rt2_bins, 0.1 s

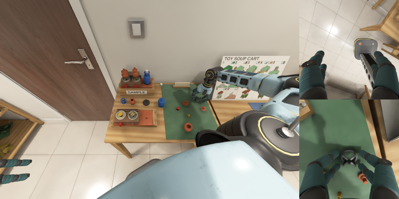R 343 -558 25, 1 0 -100, -78 -63 -1, 45, tips 19 -31 131, 19 31 131, -19 31 131, -19 -31 131. L 291 329 259, 0 0 -100, 0 -100 0, 112, tips 19 66 131, 19 -66 131, -19 -66 131, -19 66 131. Base. Head -28 53. Camera 117 -36 593, 53 -29 -80, -47 -88 0

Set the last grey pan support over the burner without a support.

0 128 128 127 128 128 128 201 128 133 128 128 123 128 128 123 128 128 133 128 128 128 128 128 128 128 0 128 128 128 128 128 128 128 128 128 128 128 128 128 128 128 128 128
